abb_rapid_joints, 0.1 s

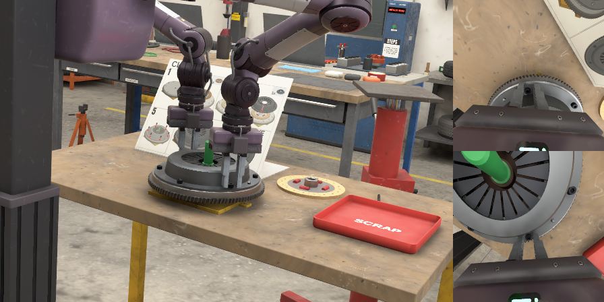R joints 83 50 -118 117 -61 -19 -74, 351 -201 871, 0 0 -100, 72 -69 0, 20. L joints 87 6 -119 78 -61 2 30, 473 8 870, 0 0 -100, 72 -69 0, 20. Torso joints 822. Base. Camera -870 -909 1296, 83 50 -24, 53 -84 9
T_ROB_R: MoveAbsJ [83.1,50.2,-118.0,116.5,-61.1,-18.7,-73.5], vmax, fine, tool0;
T_ROB_R: g_MoveTo 19.7;
T_ROB_L: MoveAbsJ [86.5,5.8,-119.0,77.7,-60.7,2.3,29.6], vmax, fine, tool0;
T_ROB_L: g_MoveTo 19.9;
Set_torso [822.2];
Set_base [0.0,0.0,0.0];

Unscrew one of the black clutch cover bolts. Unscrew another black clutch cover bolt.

T_ROB_R: MoveAbsJ [80.4,50.9,-114.6,116.5,-63.0,-19.7,-52.0], vmax, fine, tool0;
T_ROB_R: g_MoveTo 0.0;
T_ROB_L: MoveAbsJ [89.0,4.0,-122.8,78.0,-57.6,5.2,10.1], vmax, fine, tool0;
T_ROB_L: g_MoveTo 0.0;
